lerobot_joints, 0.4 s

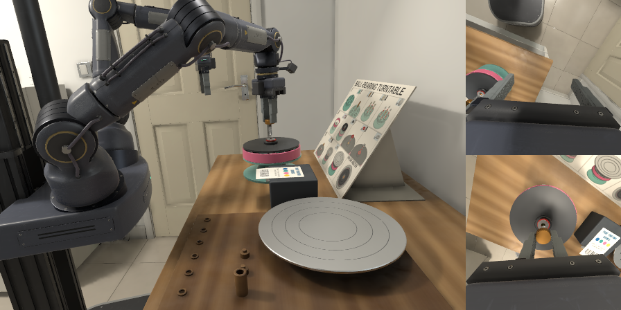R joints -11 59 37 58 -47 87 -151, 562 16 178, 0 0 -100, 29 -96 0, 28. L joints -16 7 -12 98 -19 78 8, 402 264 267, 0 0 -100, 0 100 0, 110. Torso joints 466. Base. Camera 282 -843 329, 17 95 -28, 98 -20 -8
{"right_j1.pos": -10.9, "right_j2.pos": 58.8, "right_j3.pos": 37.4, "right_j4.pos": 57.9, "right_j5.pos": -47.4, "right_j6.pos": 86.5, "right_j7.pos": -150.7, "right_grip.pos": 25, "left_j1.pos": -16.3, "left_j2.pos": 6.6, "left_j3.pos": -12.5, "left_j4.pos": 97.7, "left_j5.pos": -19.0, "left_j6.pos": 77.9, "left_j7.pos": 8.2, "left_grip.pos": 100, "t1.pos": 466.0, "forward.pos": 0.0, "left.pos": 0.0, "turn_left.pos": 0.0}

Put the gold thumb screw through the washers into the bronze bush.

{"right_j1.pos": -10.4, "right_j2.pos": 59.5, "right_j3.pos": 37.0, "right_j4.pos": 59.1, "right_j5.pos": -47.7, "right_j6.pos": 84.8, "right_j7.pos": -150.2, "right_grip.pos": 0, "left_j1.pos": -16.3, "left_j2.pos": 6.6, "left_j3.pos": -12.5, "left_j4.pos": 97.7, "left_j5.pos": -19.0, "left_j6.pos": 77.9, "left_j7.pos": 8.2, "left_grip.pos": 100, "t1.pos": 466.0, "forward.pos": -0.1, "left.pos": -0.1, "turn_left.pos": 0.0}
